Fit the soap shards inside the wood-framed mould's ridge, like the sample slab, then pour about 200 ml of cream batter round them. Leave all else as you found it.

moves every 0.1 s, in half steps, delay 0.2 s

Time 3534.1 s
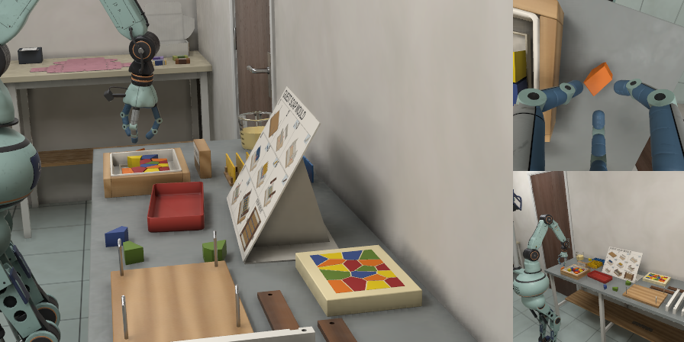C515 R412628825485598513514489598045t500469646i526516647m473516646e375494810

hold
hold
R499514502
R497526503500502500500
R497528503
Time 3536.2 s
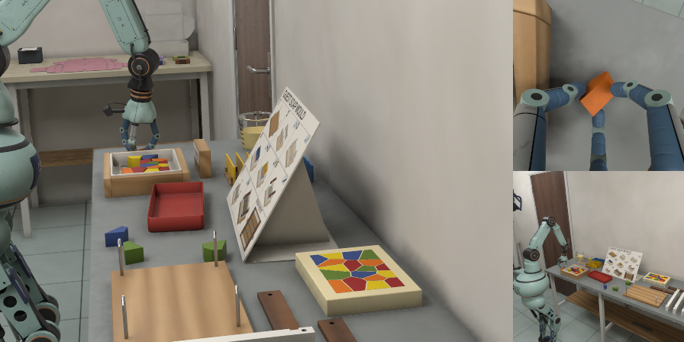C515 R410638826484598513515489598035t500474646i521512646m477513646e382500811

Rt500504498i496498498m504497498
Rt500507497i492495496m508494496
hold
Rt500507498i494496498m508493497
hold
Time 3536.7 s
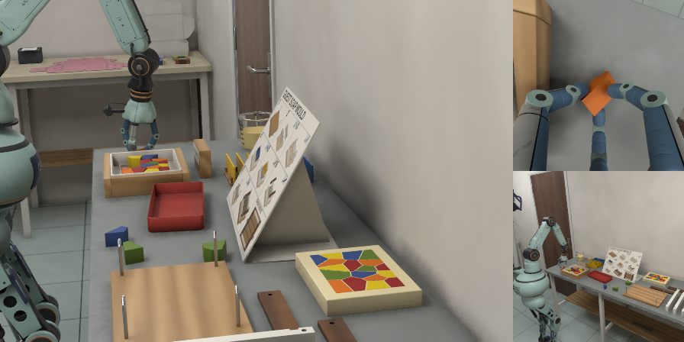C515 R410638826484598513515489598029t500477646i517510645m479513646e382500811

hold
R500496500m506492497
R500492500
R500486500
R500478500
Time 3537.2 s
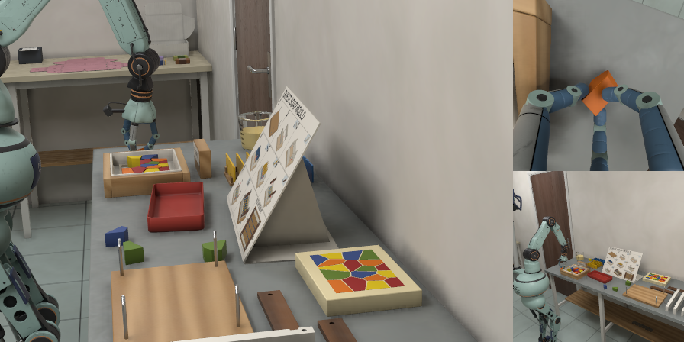C515 R411638826484598513515489598024t500477647i512506643m480514646e382500811

R502472501
R500470500
R500470500
R500474500t500507497m506491497
R500484500
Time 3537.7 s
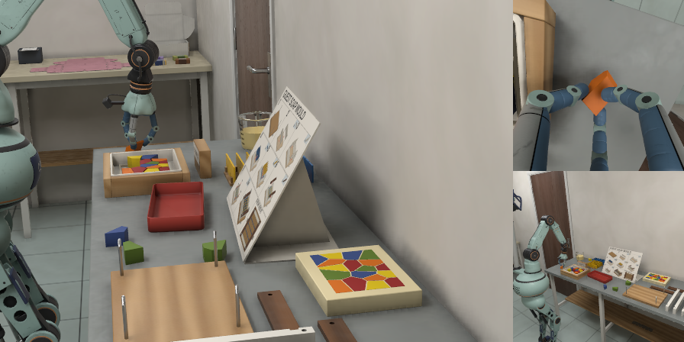C515 R410632826484598513515489598024t500477647i511506643m480514646e378496811

hold
hold
R504492508495502509500
R505484515488506517500
R508480520477510528500
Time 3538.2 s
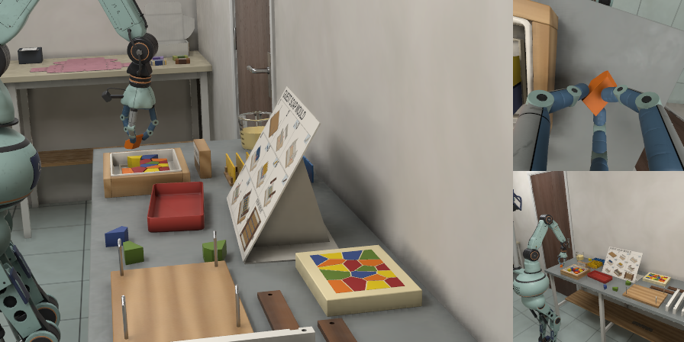C515 R410628826484598513515489598024t500478646i511506643m480514646e375494810

R511478523467514537500
R511484523468514535500
R508494520472512530500
R507506517470512530500m506490496
R505520517468510531500
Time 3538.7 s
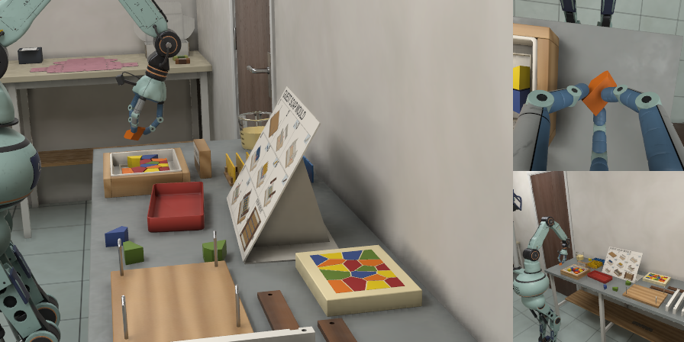C515 R412623831457590493524519595024t500478646i511506643m480514646e385504820

R504532512464510536500
R504538508459512536500
R502534505466508528500
R499526502478504520500
R497516501
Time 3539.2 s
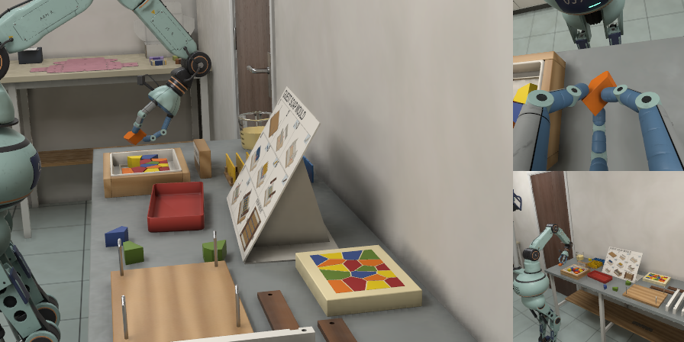C515 R413628834432569474523554581024t500477646i511506643m480513646e397525828

R500506500497502503500
hold
hold
R498508499501500498500
R499518497
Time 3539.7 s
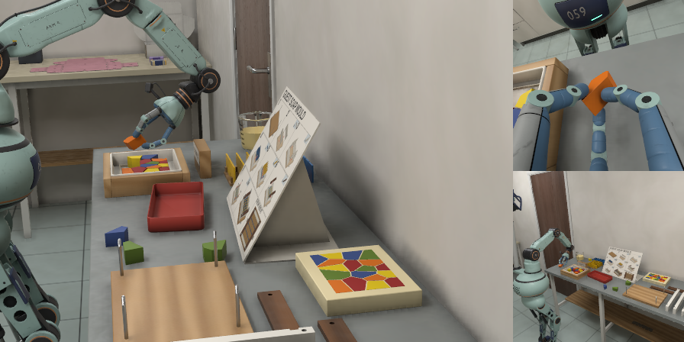C515 R413631834426559469519564574024t500477646i511506643m480513646e402535831

R499524497
R500524500
R500520500
R500514500
R500510500
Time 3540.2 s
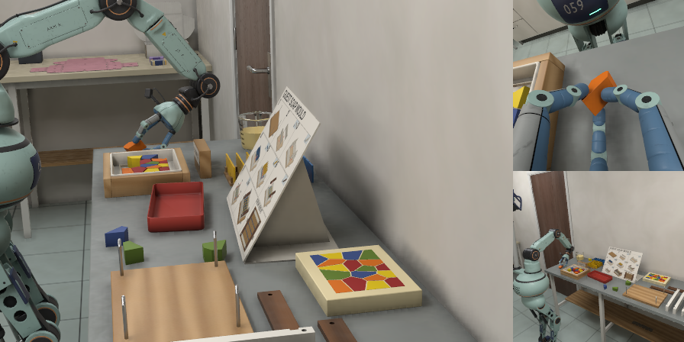C515 R412636833426560469520564575024t500477646i511506643m480513646e403537831

R500506500
R500504500
Rt500505498m505493497
Rt500502499m502497499
Rt500499500i501501500m499501500
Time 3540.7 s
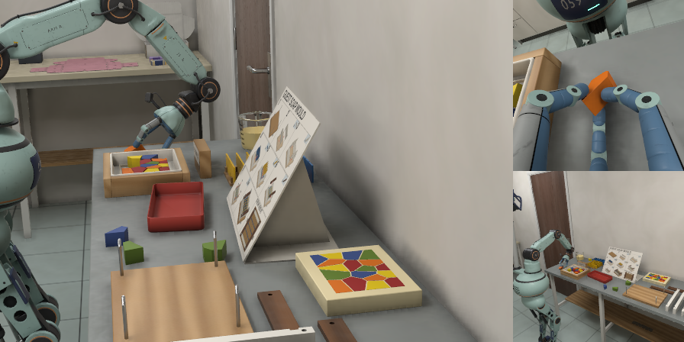C515 R412639833426560469520564575024t500477646i511506643m480513646e403539831

Rt500497500i503502500m497502500
Rt500495500i505503500m496502500
Rt500494500i510506502m494502500
Rt500496500i510506503m493502500
Ri509505503m493503501
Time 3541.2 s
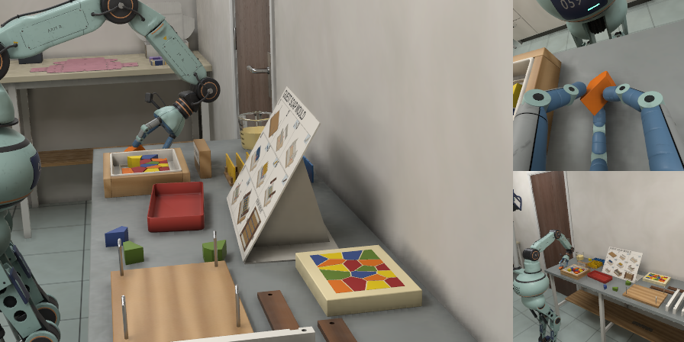C515 R412638834426560469520564575031t500473646i514508643m478514646e403539831

Rm493503501
Ri503502501m493504501
Rm493504501
R502502501m493505501
R503502503
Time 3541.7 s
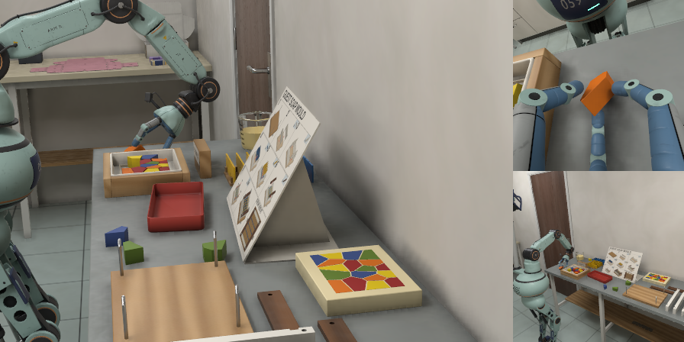C515 R412638834426560469520563575042t500470647i525514646m475514646e403539831

R505502504m493505502
Rm493506502
R503502503
R505502504
R507502505m495507501
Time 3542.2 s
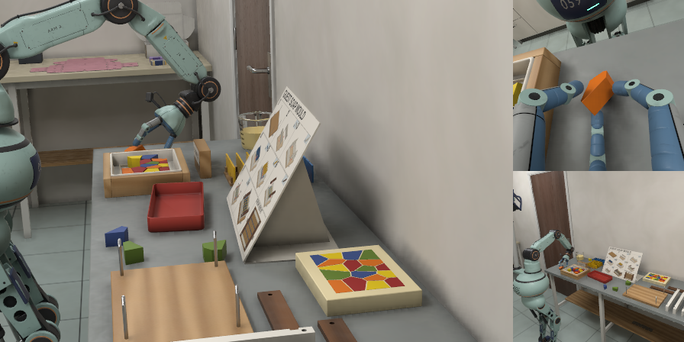C515 R413638834426560469520564575044t500470647i525514646m472514646e403539832

R507502505
R505502504
R505502504m496507501
R506500506i501500500
R510500508m496507501
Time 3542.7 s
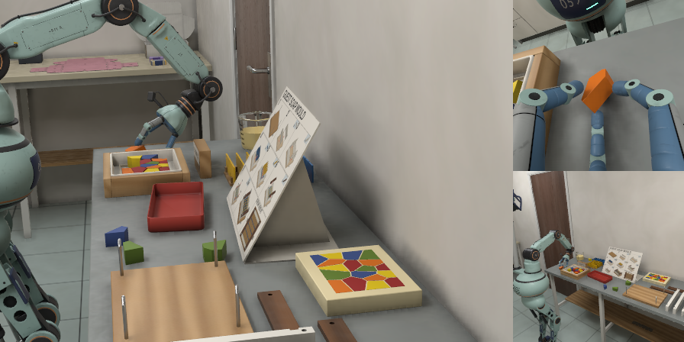C515 R414638835426560469520564574044t500470647i525514646m472514647e403540832

R512500509
R511498510m497506501
R514490514m497505501
R518480515m498503500
R519464513m503497499
